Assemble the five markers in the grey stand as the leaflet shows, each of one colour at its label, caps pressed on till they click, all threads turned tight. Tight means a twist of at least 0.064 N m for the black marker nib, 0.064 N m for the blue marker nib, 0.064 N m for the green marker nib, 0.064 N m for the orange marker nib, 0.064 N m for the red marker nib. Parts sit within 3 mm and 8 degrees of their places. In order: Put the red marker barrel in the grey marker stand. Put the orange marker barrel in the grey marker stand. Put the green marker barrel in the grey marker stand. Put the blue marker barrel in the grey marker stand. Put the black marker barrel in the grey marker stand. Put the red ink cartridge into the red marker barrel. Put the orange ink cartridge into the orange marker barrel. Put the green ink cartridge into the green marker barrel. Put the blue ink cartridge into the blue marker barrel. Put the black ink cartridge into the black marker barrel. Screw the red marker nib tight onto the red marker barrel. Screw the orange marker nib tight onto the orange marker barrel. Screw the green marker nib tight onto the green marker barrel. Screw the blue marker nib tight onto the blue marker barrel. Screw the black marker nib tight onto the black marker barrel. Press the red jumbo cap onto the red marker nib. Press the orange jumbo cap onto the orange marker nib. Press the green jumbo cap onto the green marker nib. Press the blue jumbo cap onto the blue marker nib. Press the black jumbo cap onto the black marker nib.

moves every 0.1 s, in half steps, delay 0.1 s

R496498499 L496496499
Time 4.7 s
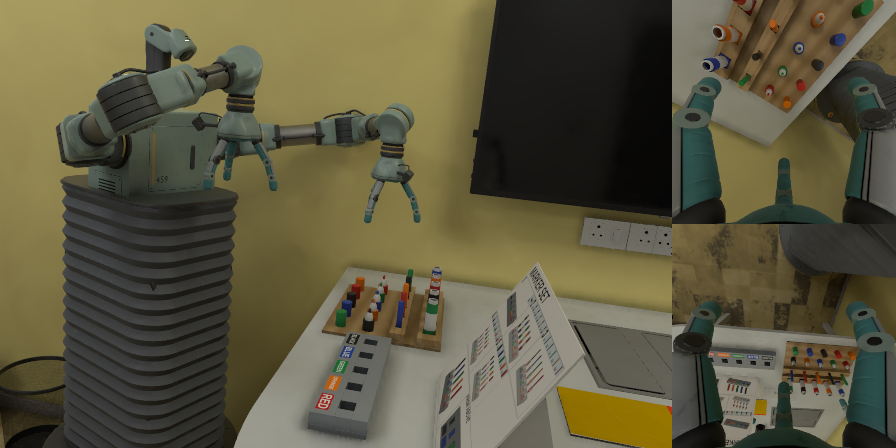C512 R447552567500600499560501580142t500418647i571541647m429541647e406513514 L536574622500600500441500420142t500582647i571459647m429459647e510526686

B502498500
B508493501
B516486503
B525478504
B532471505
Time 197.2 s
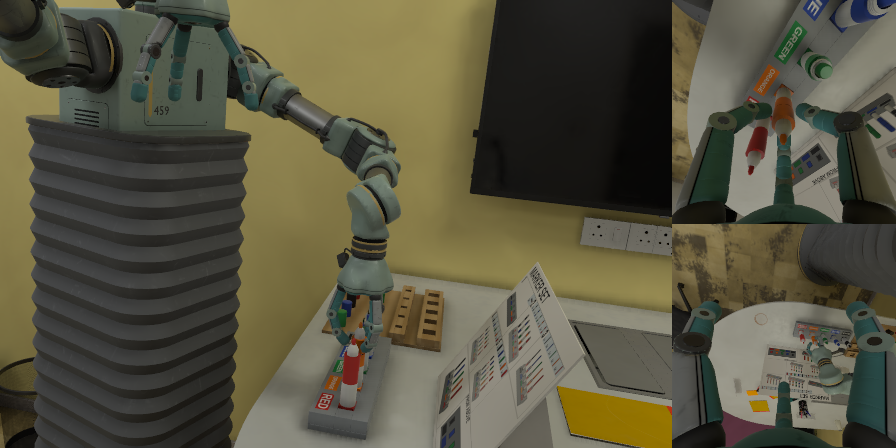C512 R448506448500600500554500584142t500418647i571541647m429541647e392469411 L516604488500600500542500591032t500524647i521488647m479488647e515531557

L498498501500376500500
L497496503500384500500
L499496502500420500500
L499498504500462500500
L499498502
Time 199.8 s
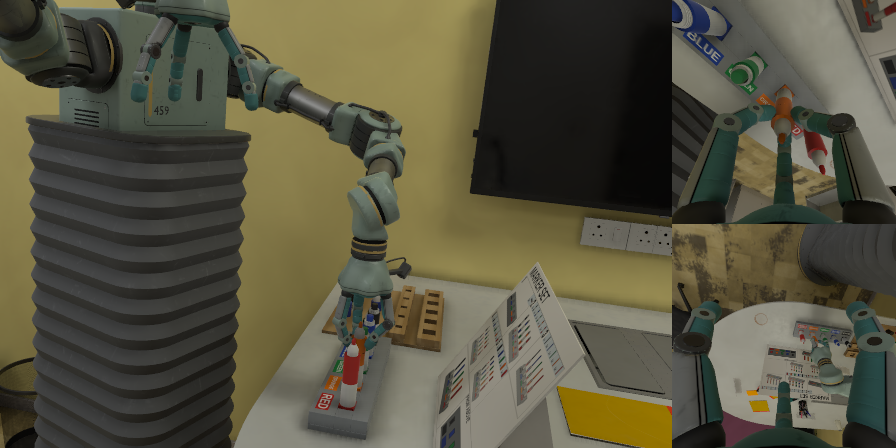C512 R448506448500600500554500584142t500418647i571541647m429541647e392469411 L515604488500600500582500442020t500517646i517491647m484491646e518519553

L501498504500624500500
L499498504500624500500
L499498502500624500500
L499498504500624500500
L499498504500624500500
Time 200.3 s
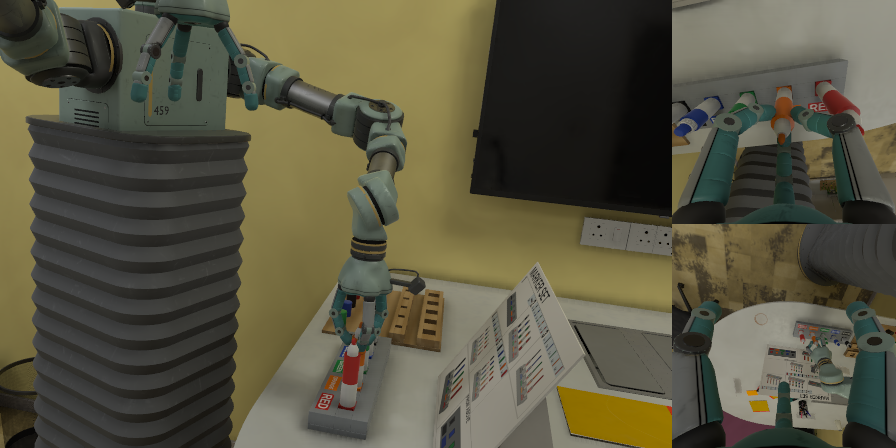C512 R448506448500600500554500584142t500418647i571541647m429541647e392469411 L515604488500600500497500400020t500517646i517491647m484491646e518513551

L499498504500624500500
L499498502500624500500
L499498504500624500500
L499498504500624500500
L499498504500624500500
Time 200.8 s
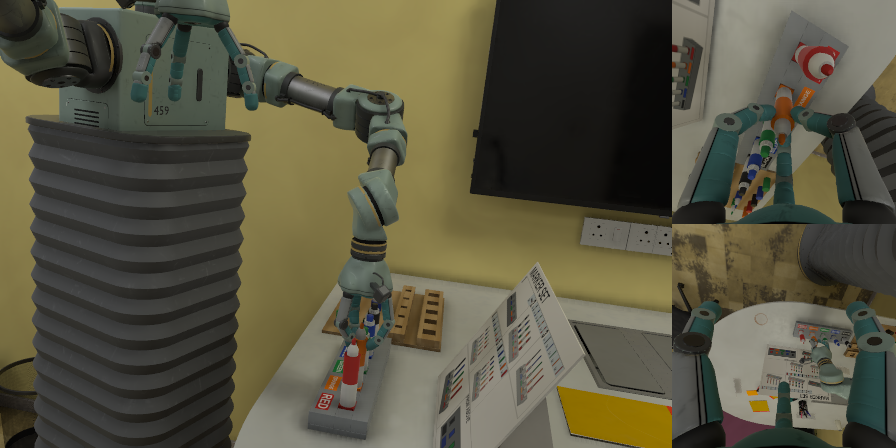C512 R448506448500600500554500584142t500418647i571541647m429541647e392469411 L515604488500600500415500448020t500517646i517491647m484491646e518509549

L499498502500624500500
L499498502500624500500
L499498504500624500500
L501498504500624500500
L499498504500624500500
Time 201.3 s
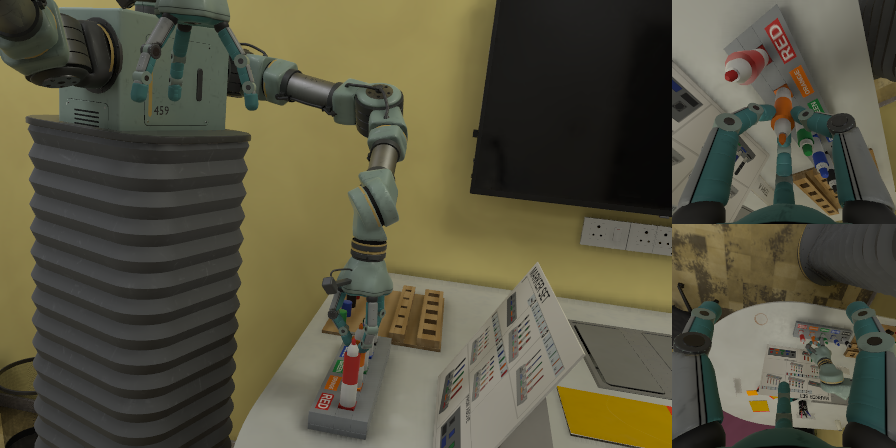C512 R448506448500600500554500584142t500418647i571541647m429541647e392469411 L515604488500600500409500542020t500517646i517491647m484491646e518506547

L499498504501624498500
L499498504501618498500
L499498504500582500500
Lt500490495m515504493
L499498502500510500500
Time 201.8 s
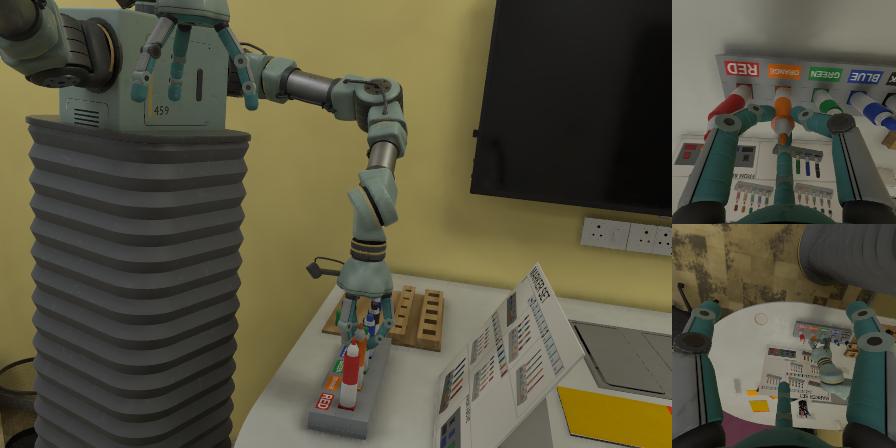C512 R448506448500600500554500584142t500418647i571541647m429541647e392469411 L515604488500600500471500596020t500517646i516489647m483492647e517505546

hold
hold
Li487511492m517503492
hold
hold
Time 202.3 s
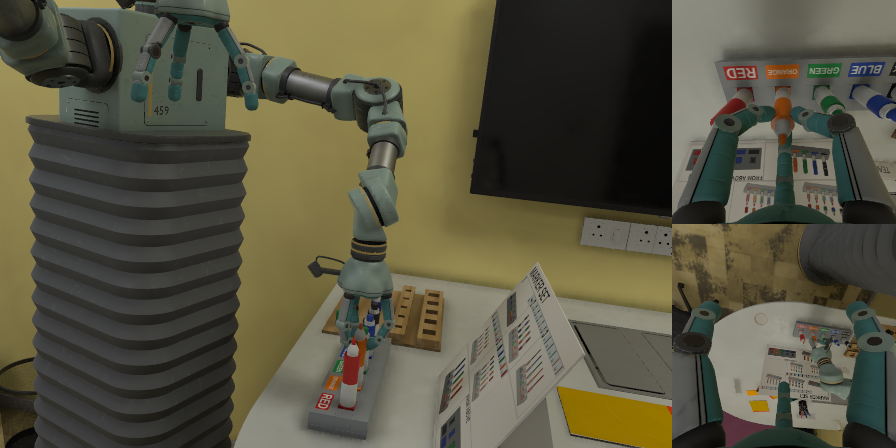C512 R448506448500600500554500584142t500418647i571541647m429541647e392469411 L515604488500600500472500596020t500517646i516490647m483492646e517505546

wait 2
Lt500493497i491508495m511503495
Lt500498499i497502499m504501499
Lt500501500i501500500m499500500
Lt500502500i502499500m498499500
L499498504t500503500i503499500m497498500
Lt500505500i504498500m497497500
Lt500512500i510495500m491494500
Li508496500m493494500
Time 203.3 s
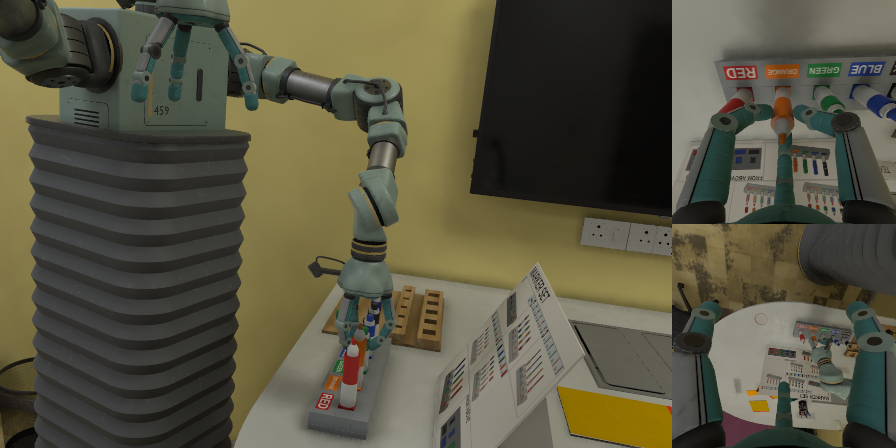C512 R448506448500600500554500584142t500418647i571541647m429541647e392469411 L516604488500600500472500596033t500524647i521487647m478489647e517505546

hold
hold
L499492504
L499470504
L498444506500496500500
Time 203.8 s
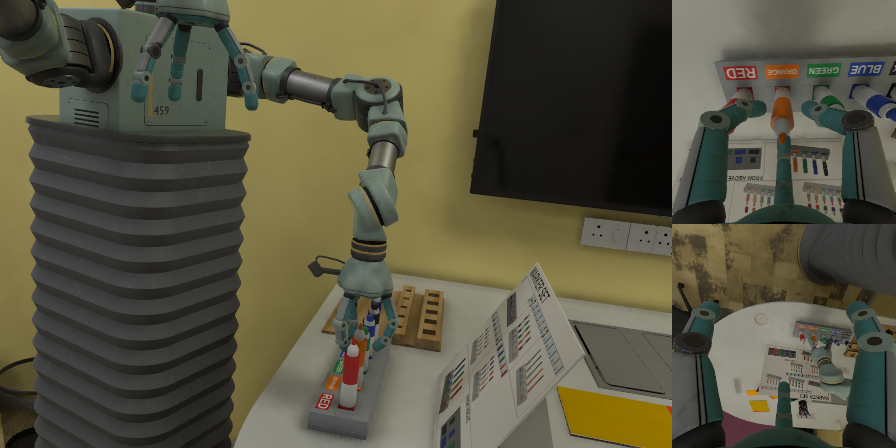C512 R448506448500600500554500584142t500418647i571541647m429541647e392469411 L516603488500600500472500596047t500531646i527484647m473484647e518503546

L500414513500478500500
L504402530500456500500
L510418567500434500500
L514450602499420502500
L520486625499412502500
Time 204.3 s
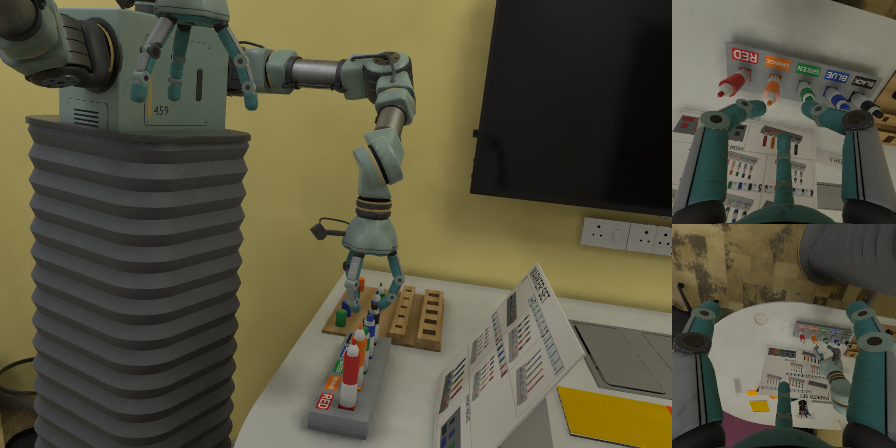C512 R447506448500600500554500584142t500418647i571541647m429541647e392469411 L517586498500600500439500580047t500531646i527484647m473484647e523489558

L522508631499408502500
L520522631500408500500
L518524630500408500500
L519524628500408500500
L519524628502408501500
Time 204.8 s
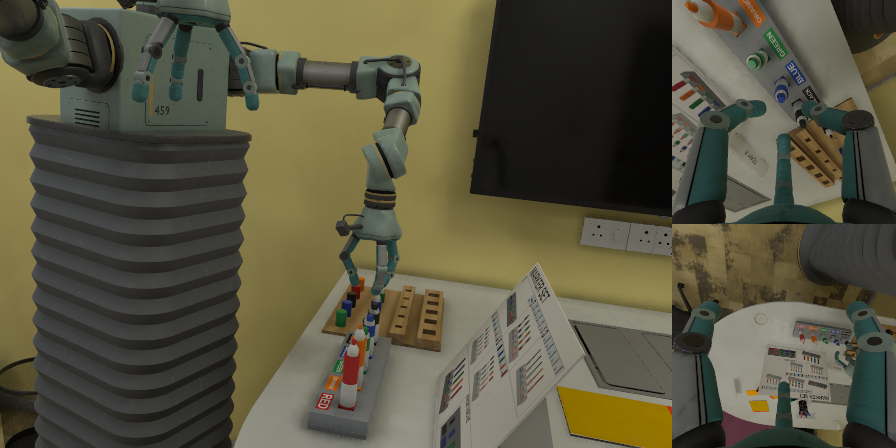C512 R448506448500600500554500584142t500418647i571541647m429541647e392469411 L522590527500600499402500519047t500531646i527484647m473484647e529491586

L521524629502408501500
L521524629500408500500
L520526631500408500500
L519524628500408500500
L519524628500410500500
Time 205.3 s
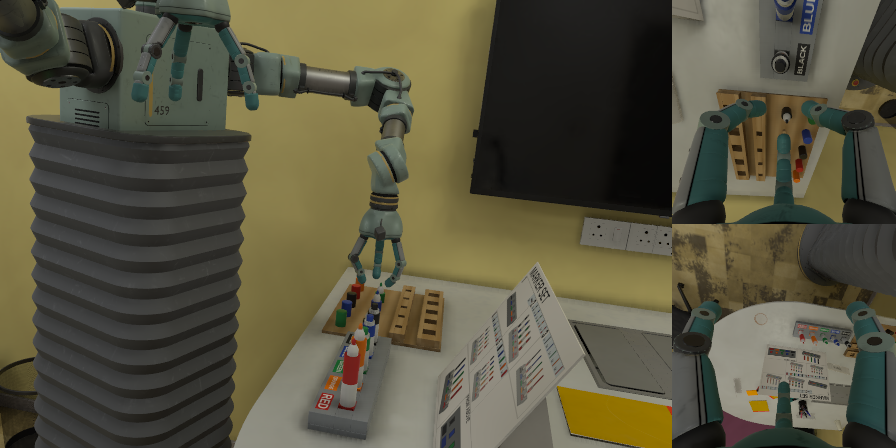C512 R448506448500600500554501584142t500418647i571541647m429541647e392469411 L528596557500600500415500448047t500531646i527484647m473484647e526498616

L519524626500410500500
L519524628500410500500
L519524626502408501500
L519524628502408501500
L519524626500410500500
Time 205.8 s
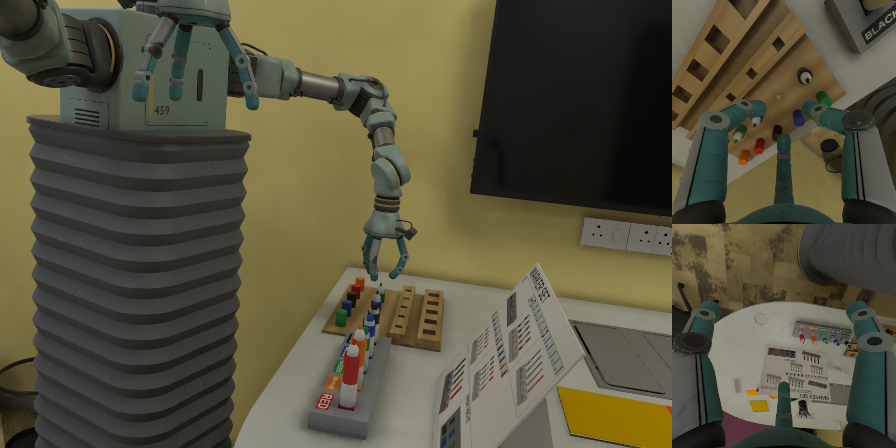C512 R448506448500600500554501584142t500418647i571541647m429541647e392469411 L533602586500600500472500404047t500531646i527484647m473484647e514502641

L519524628500410500500
L520524625500410500500
L518528616502410501500
L515532600500412500500
L510536572501424498500e491506508
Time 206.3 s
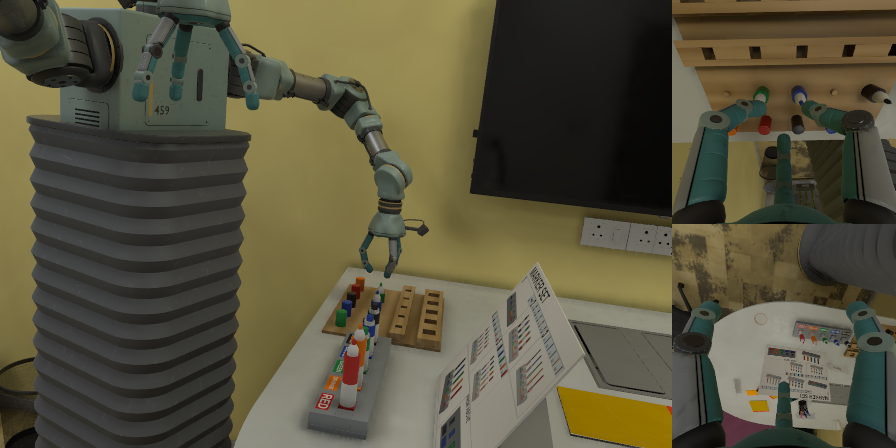C512 R448506448500600499554501584142t500418647i571541647m429541647e392469411 L537609614499600499542500409047t500531646i527484647m473484647e503503654

L506534545501440498500
L503520520502466499500
L498508508
L498498499500498500500
hold
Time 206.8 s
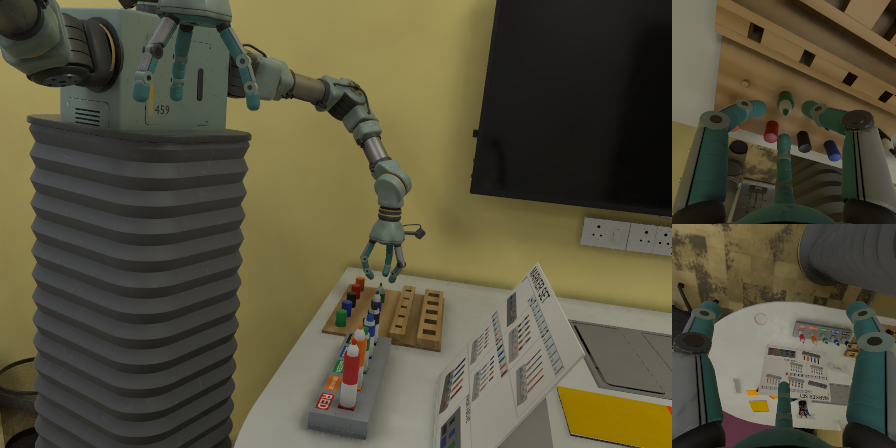C512 R448506448500600499554501584142t500418647i571541647m429541647e392469411 L538614620500600500565500424047t500531646i527484647m473484647e503504654

hold
hold
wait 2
L497496497
hold
L497496497
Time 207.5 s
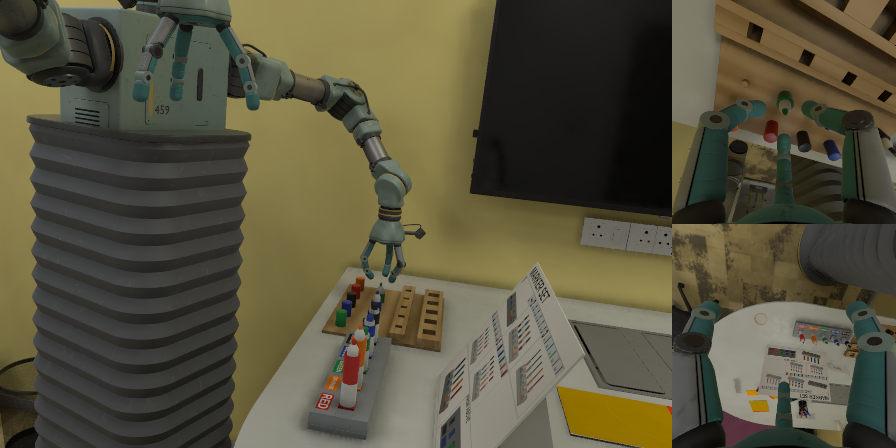C512 R448506448500600499554501584142t500418647i571541647m429541647e392469411 L538614620500600500565500424047t500531646i527484647m473484647e503504654

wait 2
L496500499
L495514496
L493530496
L494548498
L496556501
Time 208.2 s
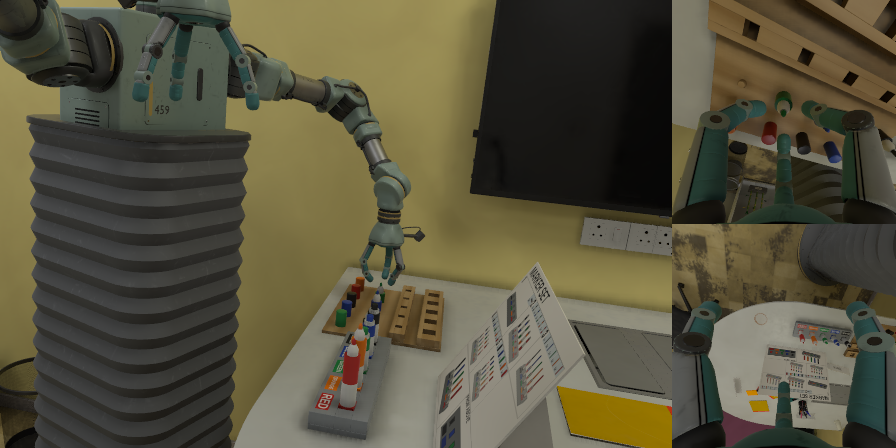C512 R448506448500600499554501584142t500418647i571541647m429541647e392469411 L538618619500600500565500424047t500531646i527484647m473484647e505506651

L498550499
L498534499
L498516499
L496504499
hold
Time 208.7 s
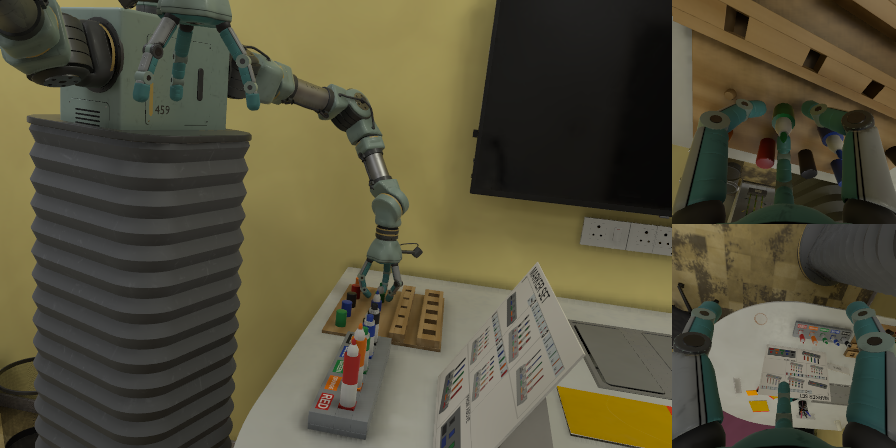C512 R448506448500600499554501584142t500418647i571541647m429541647e392469411 L538627619499600500565500424047t500531646i527484647m473484647e507511647

hold
hold
Lt500496500i496503500m504502500
Lt500495500i495503500m505503500
Li495503500
Lt500495500i495503500m505503500
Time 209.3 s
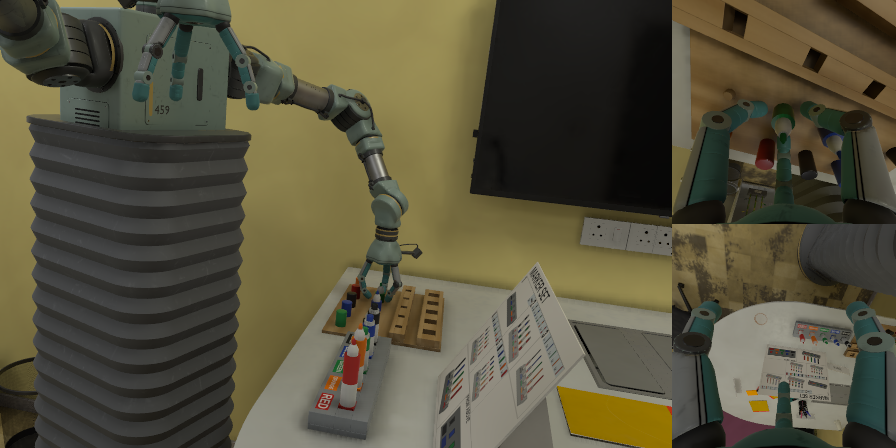C512 R448506448500600499554501584142t500418647i571541647m429541647e392469411 L538627619500600500565500424039t500528646i524486647m476486647e507511647

Lt500495500i495503500m505503500
Li495503500m505503500
Lt500495500i495503499m505503499
Lt500495500i495503499m505503499
Li495503500m505503500
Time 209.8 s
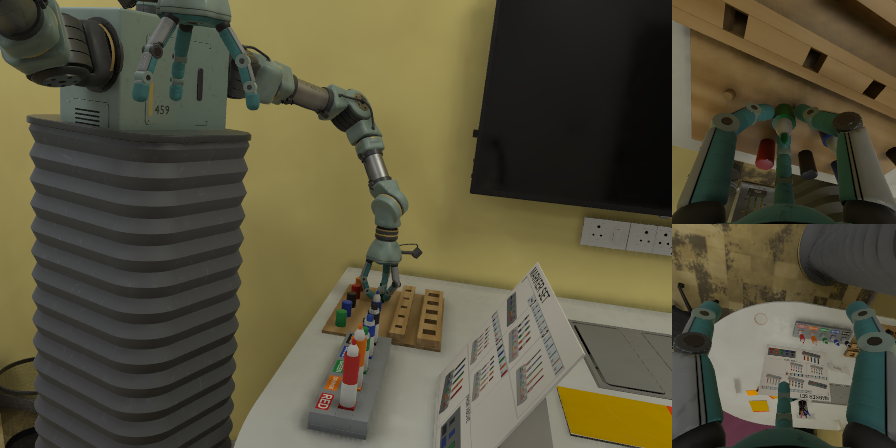C512 R448506448500600499554501584142t500418647i571541647m429541647e392469411 L538627619500600500565500424025t500521647i517490647m483490647e507511647

Lt500499499i497502499m502502499
Lt500495497i492505496m508505496
Lt500491495i487507492m513507492
Lt500489495i486507492m514507492
Li487507493m513507493
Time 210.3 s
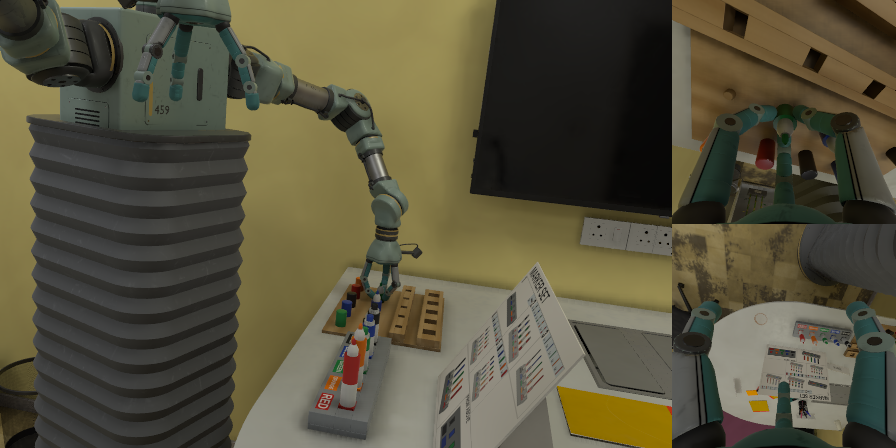C512 R448506448500600499554501584142t500418647i571541647m429541647e392469411 L538627619500600500565500424021t500520646i515492646m484491646e507511647

hold
hold
L498474499
L498448499500496500500
L496416491500484500500
L493402475500468500500
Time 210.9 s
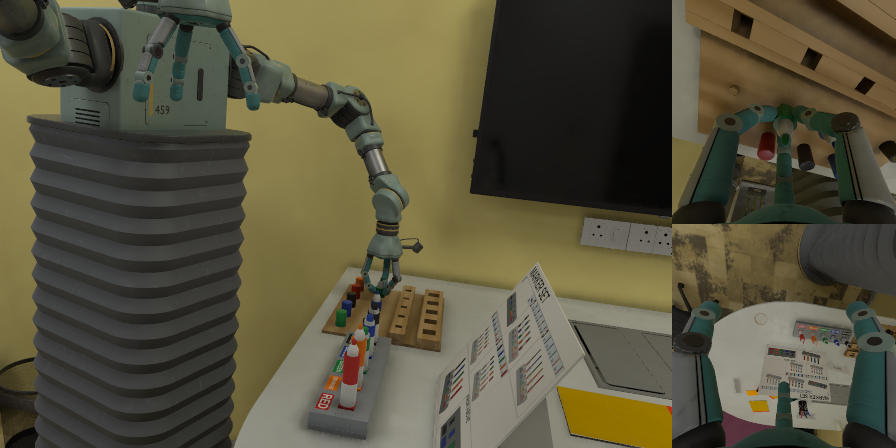C512 R448506448500600499554501584142t500418647i571541647m429541647e392469411 L538620619500600500568500427021t500519646i515492646m484491646e505507651

L487406444500450500500
L485420414500436500500
L482444391502430501500e532492468
L481460380502428501500e546502449
L478472375500426500500e555508433
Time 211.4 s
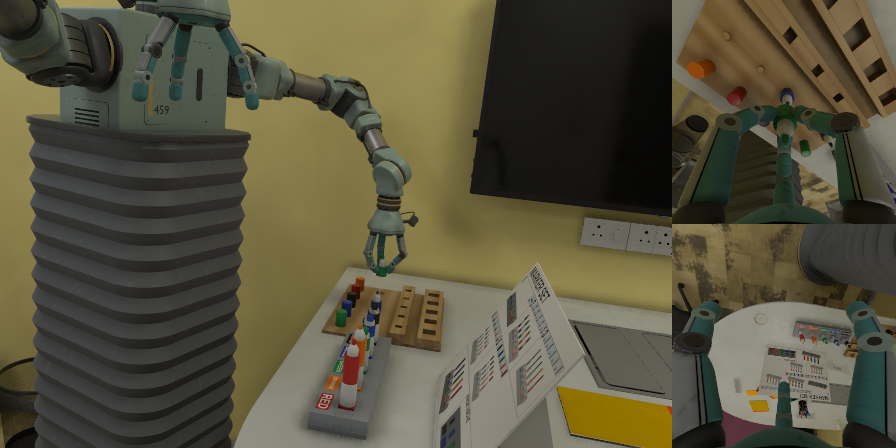C512 R448506448500600499554501584142t500418647i571541647m429541647e392469411 L535603600500600500594500466021t500519646i515492646m484491646e507503650

L478476377500426500500
L476478376500426500500
L476478376499426502500i487505493
L476478376499426502500
L478478377500426500500
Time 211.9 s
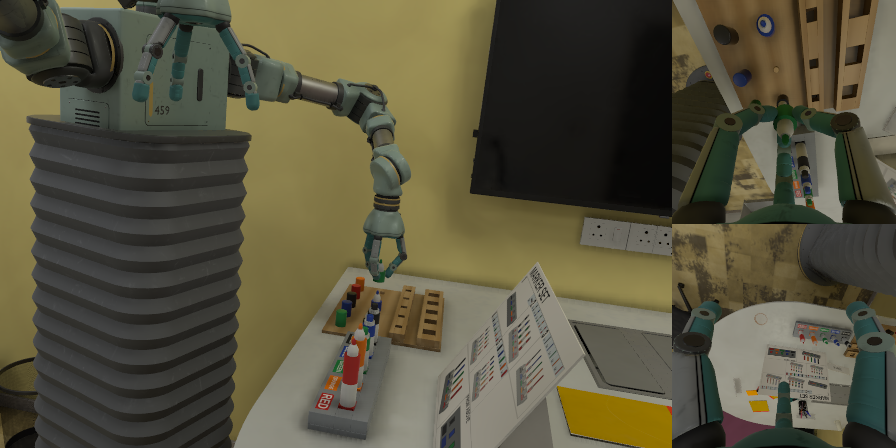C512 R448506448500600499554501584142t500418647i571541647m429541647e392469411 L530599571500600500597500524021t500519646i515491646m484491646e518507632

L478480377500426500500
L478480375498426499500e536520398
L478478375498426499500
L478478377500428500500
L478478377500428500500
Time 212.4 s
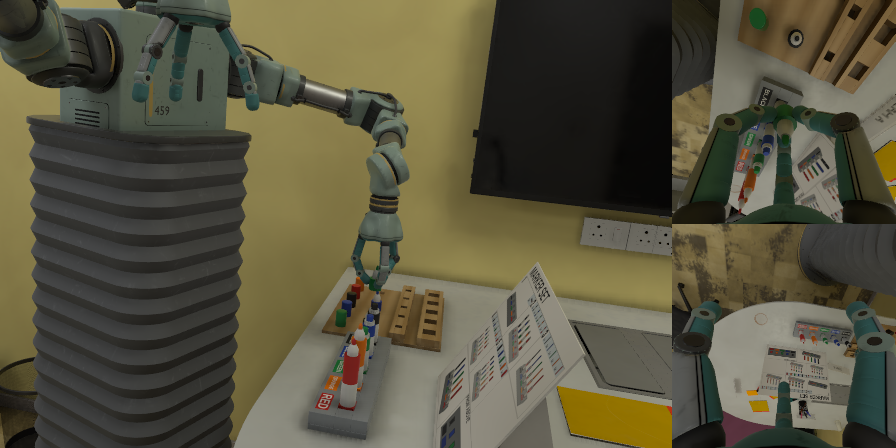C512 R448506448500600499554501584142t500418647i571541647m429541647e392469411 L525594542500600500568500574021t500519646i515491646m484491646e526512609

L477480379500428500500
L478480377498426499500
L479484379498426499500
L481496386500426500500
L481512401500428500500
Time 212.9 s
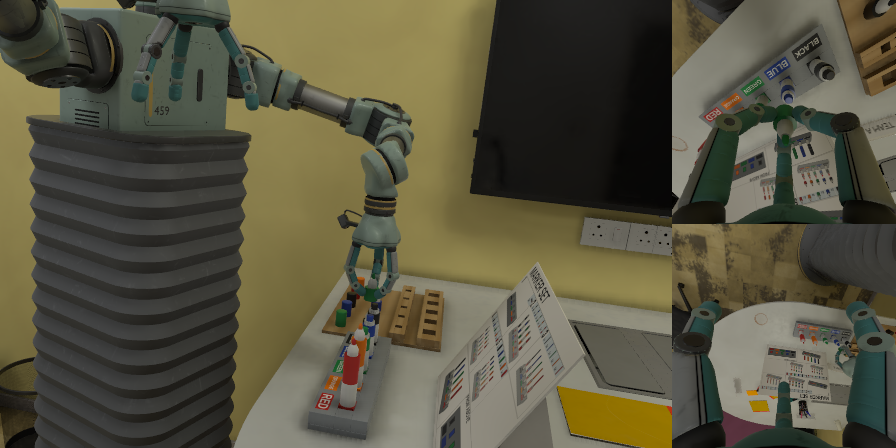C512 R448506448500600499554501584142t500418647i571541647m429541647e392469411 L521591514500600500516500599021t500519646i515491646m484491646e526518583

L487528432500438500500
L492534462498450499500
L498526487498470499500
hold
hold
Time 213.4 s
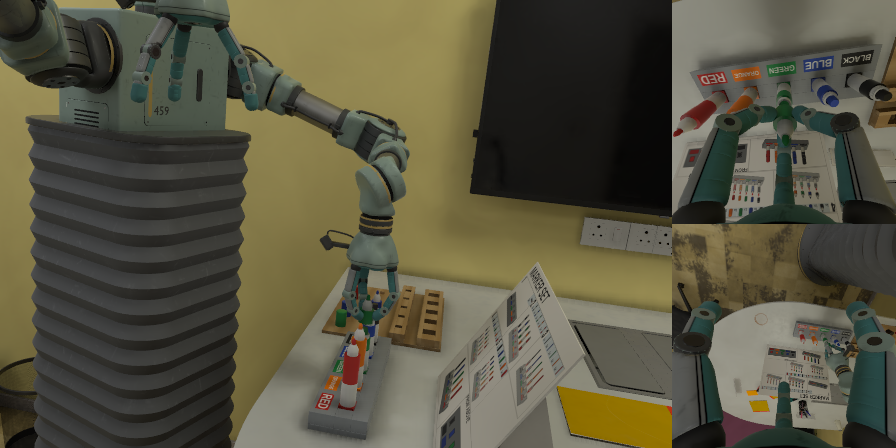C512 R448506448500600500554500584142t500418647i571541647m429541647e392469411 L519597504500600500481500598021t500519646i515491646m484491646e522525573

hold
hold
hold
hold
L499498504i488506494m514507493
L498498506
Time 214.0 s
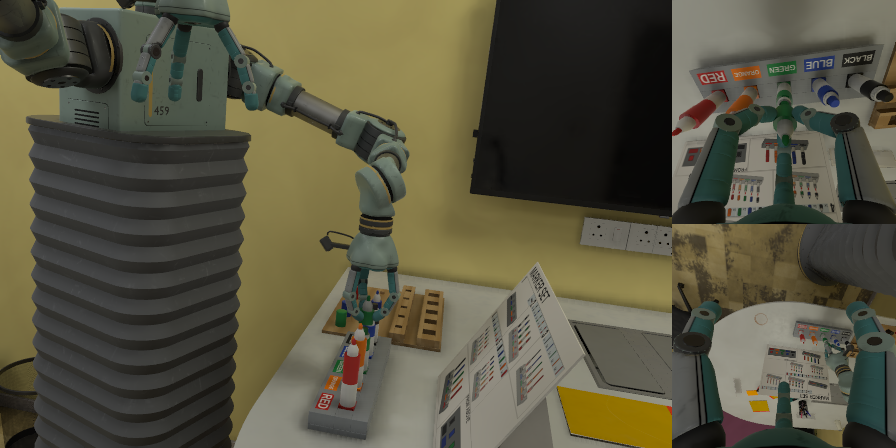C512 R448506448500600500554500584142t500418647i571541647m429541647e392469411 L519597504500600500481500598021t500519646i515491646m484491646e522525573

hold
hold
hold
hold
L498502501501500496500
L498504499
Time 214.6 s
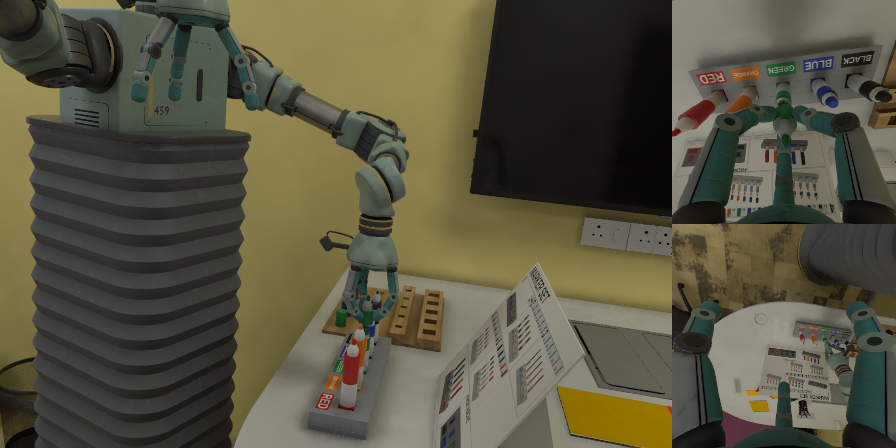C512 R448506448500600500554500584142t500418647i571541647m429541647e392469411 L519597504500600500481500598021t500519646i515491646m484491646e522525574

L496508499503500497500
L498510501
L498512501
L499512502
L499510502
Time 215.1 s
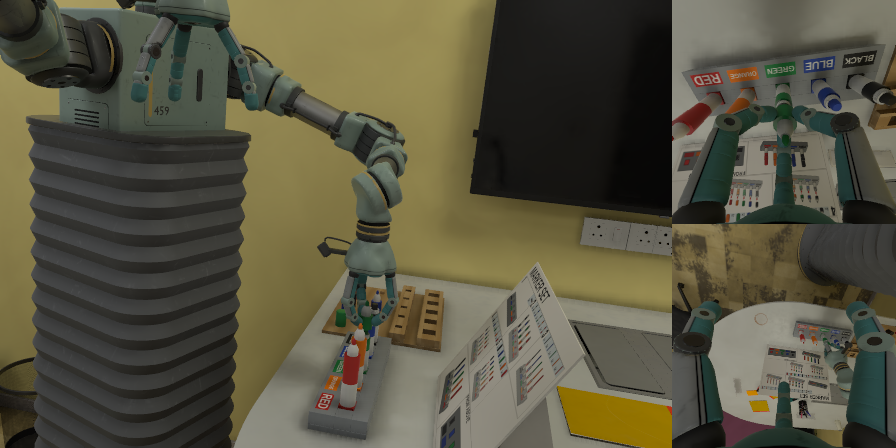C512 R448506448500600500554500584142t500418647i571541647m429541647e392469411 L519600504502600501481499598021t500519646i515491646m484491646e522527572

L499510502
L499510502
L499510502
hold
hold
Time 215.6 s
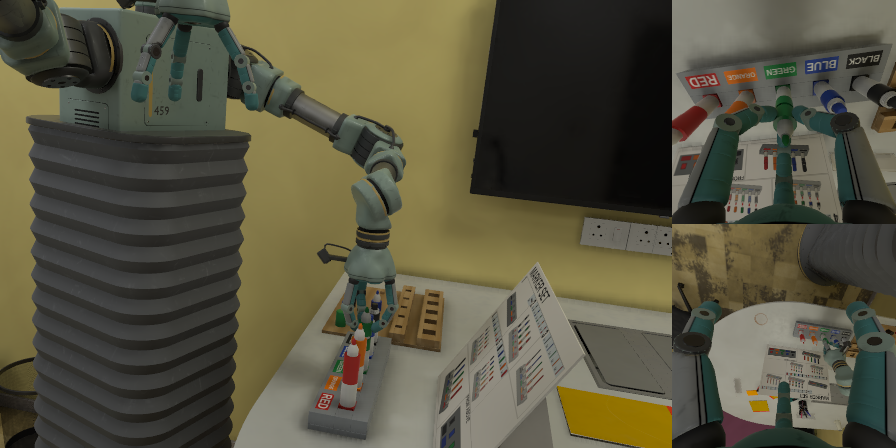C512 R448506448500600500554500584142t500418647i571541647m429541647e392469411 L519603504502600501481499598021t500519646i515491646m484491646e521528572

L497500503498506499500
L497500503498544499500
L499500504500586500500
L499500504500614500500e511466491
L499500504500622500500
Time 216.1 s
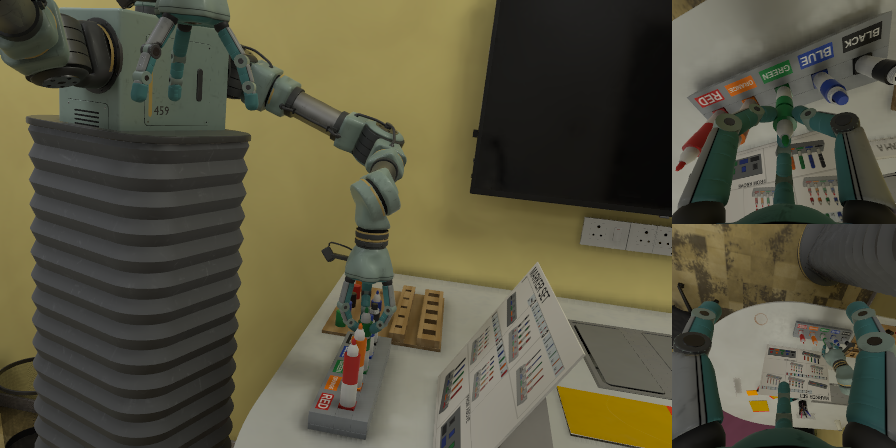C512 R448506448500600500554500584142t500418647i571541647m429541647e392469411 L519603504502600500524500597021t500519646i515491646m484491646e522525572

L499500504500624500500
L499500504500626500500
L499500504500626500500
L499500504500626500500
L499500504500624500500
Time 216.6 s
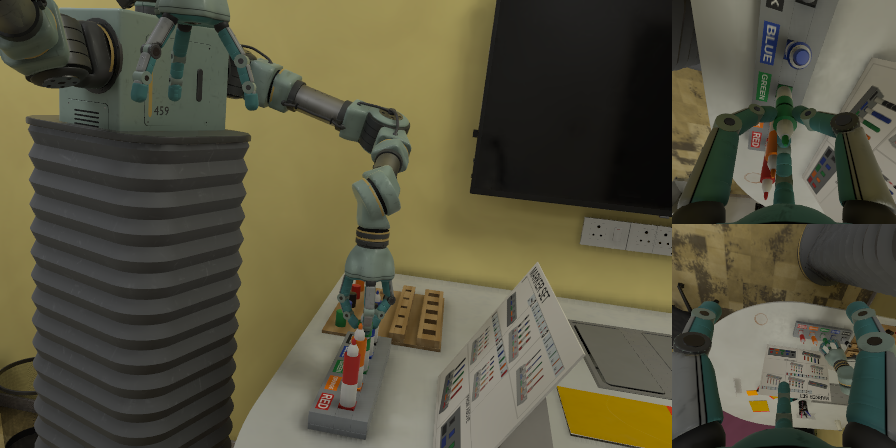C512 R448506448500600500554500584142t500418647i571541647m429541647e392469411 L519603504501600498594500533021t500519646i515491646m484491646e524518570

L499500504500624500500
L499500504500624500500
L499500502500626500500
L501500502500626500500
L501500502500624500500t499491496i488505495m514508492
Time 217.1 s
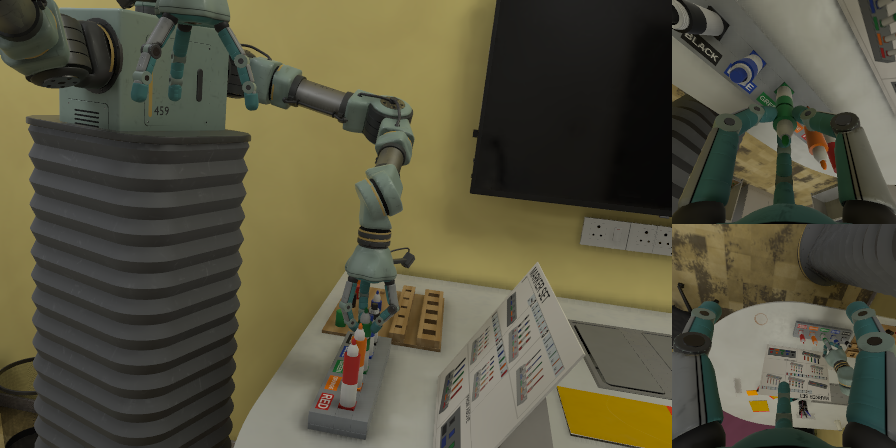C512 R448506448500600500554501584142t500418647i571541647m429541647e392469411 L519603504499600498579500439021t500519646i515491646m484491646e525512568

L499500502500624500500
L499500502500624500500
L499500502500624500500
L499500502500624500500
L498500501500624500500
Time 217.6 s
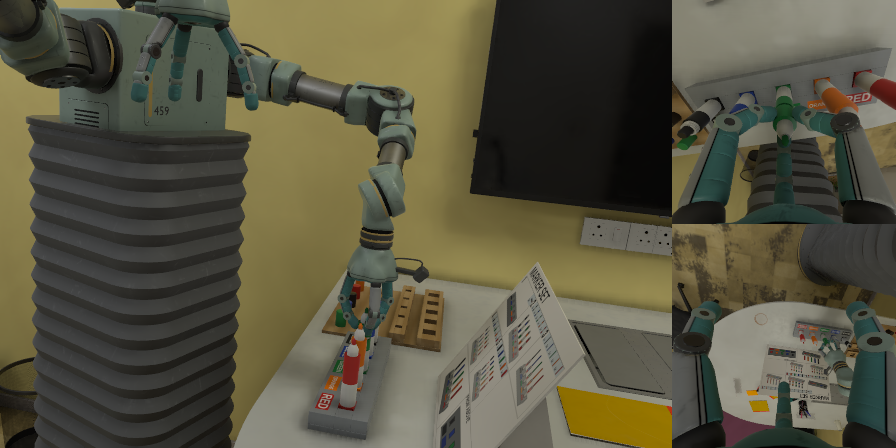C512 R448506448500600500554501584142t500418647i571541647m429541647e392469411 L519603504498600500493500400021t500519646i515491646m484491646e525507564

L498500501500624500500
L497500503500624500500
L497498503500626500500
L498500501500626500500
L498500501500624500500
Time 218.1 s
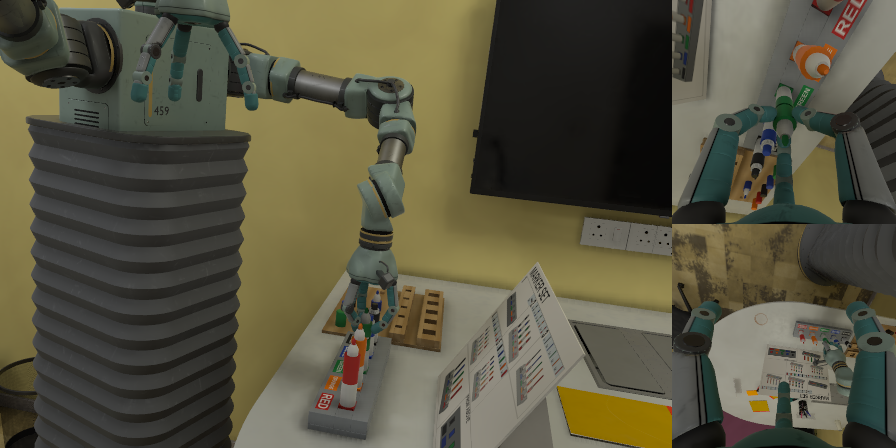C512 R448506448500600500554500584142t500418647i571541647m429541647e392469411 L519603504499600502413500451021t500519646i515491646m484491646e524503560

L498500501500624500500
L497500503500624500500
L497500503502624501500e496500491
L499500504502624501500
L497500503500624500500
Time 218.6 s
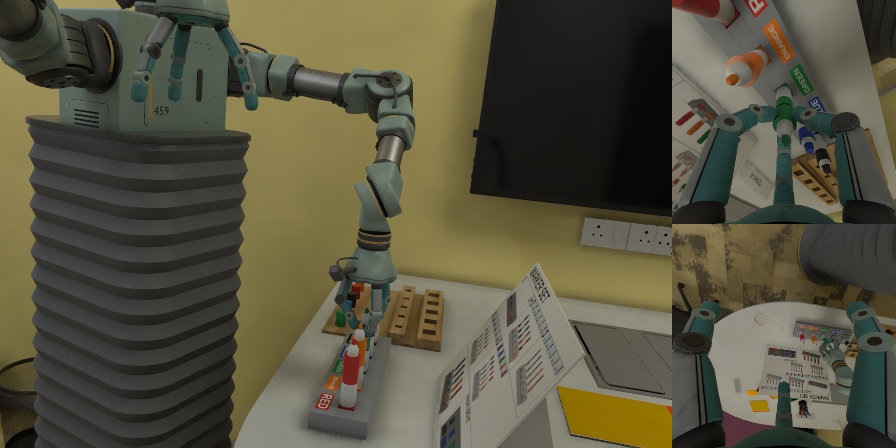C512 R448506448500600500554500584142t500418647i571541647m429541647e392469411 L519603504501600502411500546021t500519646i515491646m484491646e523500558

L497498503500624500500
L497498503500626500500
L499500504500618500500
L499500504500580500500
L499498504500538500500
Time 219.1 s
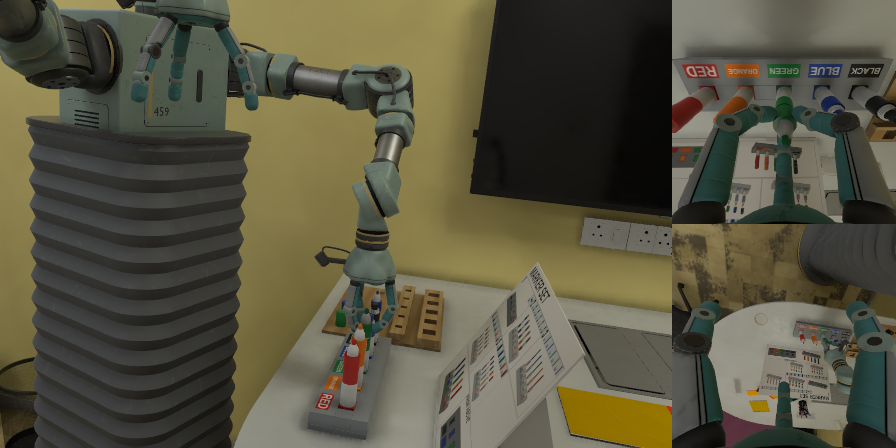C512 R448506448500600500554500584142t500418647i571541647m429541647e392469411 L519603504502600501481500598021t500519646i515491646m484491646e523497556

hold
hold
hold
L499498504500496500500t500495499i494503498m507504497
L499498504500494500500t500499500i499500500m501500500
L499500504500492500500t500502500i501499500m499499500
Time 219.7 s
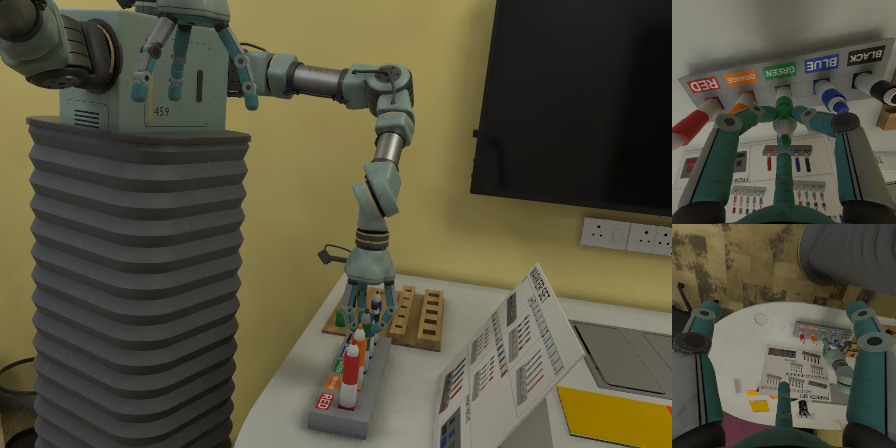C512 R448506448500600500554500584142t500418647i571541647m429541647e392469411 L519603504502600501485500599022t500519646i516491646m484491646e523497556

L499500502500486500500t500503500i502499500m498499500
L499500502500456500500i502499499m498499499
L499498502500422500500t500502500
L499496504498394499500t500500499i501499500m499500500
L501496504498380501500t500501500i503498501m498499501
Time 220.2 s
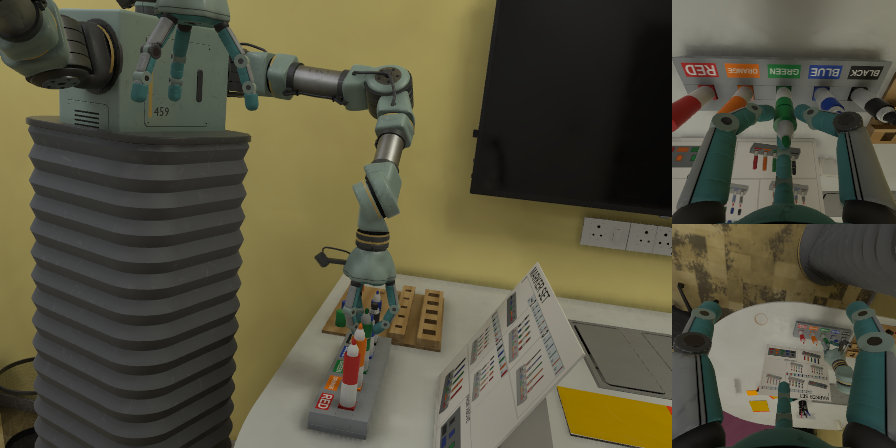C512 R448506448500600500554500584142t500418647i571541647m429541647e392469411 L519604504501600501453499588027t500523646i518489646m481489646e523499557

L499496504498376501500
L501496504498374501500t500502501
L501496504498374499500
L498496506498374499500i501500500
L499496504498374499500
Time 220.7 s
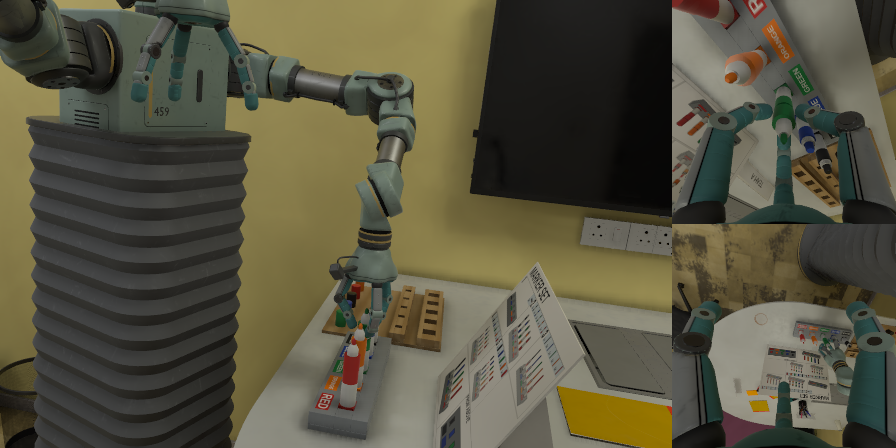C512 R448506448500600500554500584142t500418647i571541647m429541647e392469411 L519603504500600500400500509031t500524646i520488647m480488647e524502561

L499498504498374499500
L499498502500374500500
L497498503500374500500
L499496502500374500500
L499498504500374500500
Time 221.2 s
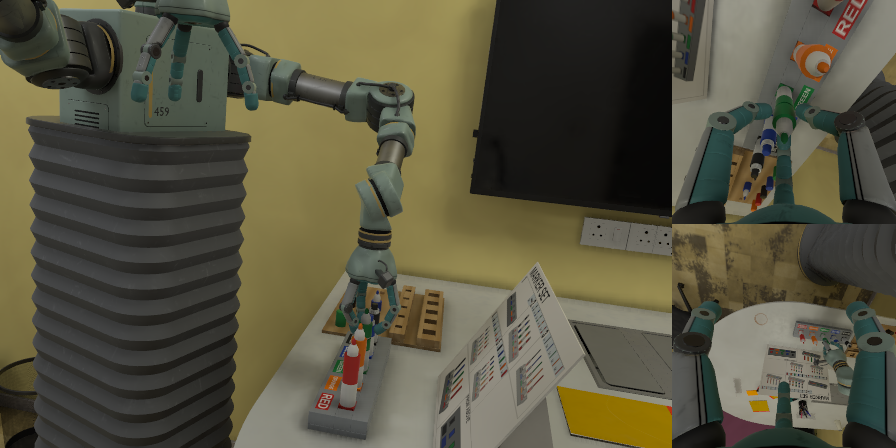C512 R448506448500600500554500584142t500418647i571541647m429541647e392469411 L519603504500600500439500421032t500524646i521488647m480488647e525507564

L499498502500374500500
L497498503500374500500
L497498503500374500500
L499498502500376500500
L499498502500376500500
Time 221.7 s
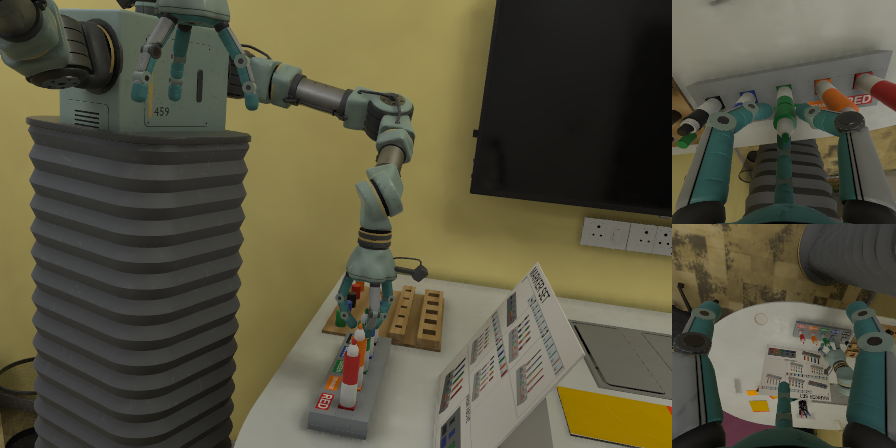C512 R448506448500600500554500584142t500418647i571541647m429541647e392469411 L519603504500600500534500406032t500524646i521488647m480488647e525513567

L499498502500374500500
L497498503501374498500
L499498504501374498500
L499496502500374500500
L499498502498374499500
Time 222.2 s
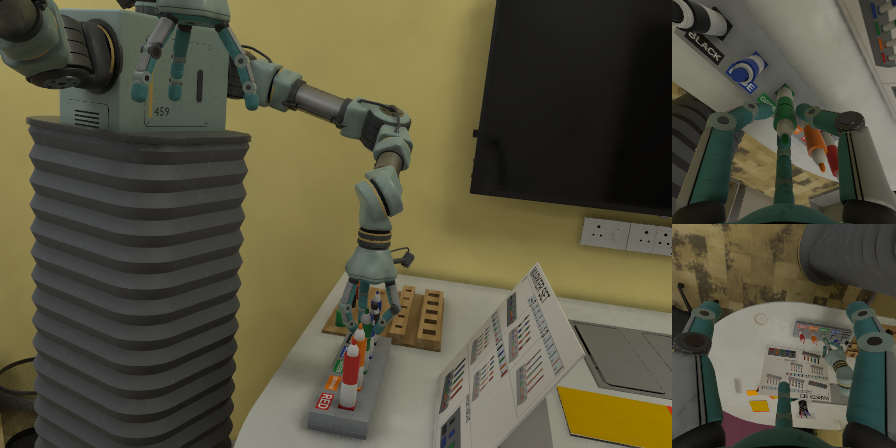C512 R448506448500600500554500584142t500418647i571541647m429541647e392469411 L519603504500600500597500478032t500524646i521488647m480488647e524519570

L499498502498374499500
L497498503500376500500
L498496501500376500500
L499496502500374500500
L499498502500374500500
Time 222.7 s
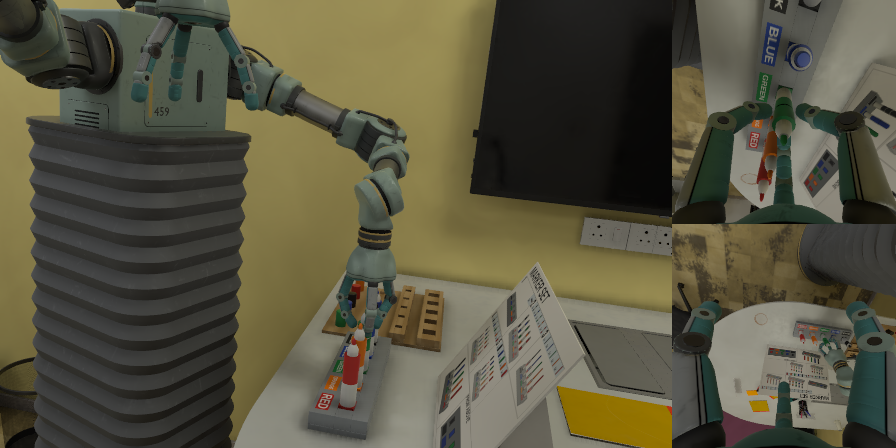C512 R448506448500600500554500584142t500418647i571541647m429541647e392469411 L519603504500600500572500570032t500524646i521488647m480488647e522527573

L499498502500374500500
L499498502500374500500
L499498502500382500500
L497498503500420500500
L497498503500462500500
